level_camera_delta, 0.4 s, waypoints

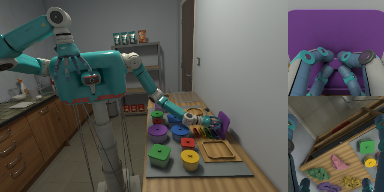R -308 99 607, 0 100 0, 99 0 15, 126, tips 0 -73 123, 72 0 123, 0 72 123, -72 0 123. L 462 542 842, 98 19 -5, 10 -70 -71, 12, tips 0 12 121, 13 0 121, 0 -14 121, -13 0 121. Base. Camera 1485, -3 34 94, 100 9 0

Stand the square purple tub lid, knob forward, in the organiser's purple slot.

R500500500t500500500m500500500 L494508500499501492488t500477484i466498471m500535470r534498470 B500500500
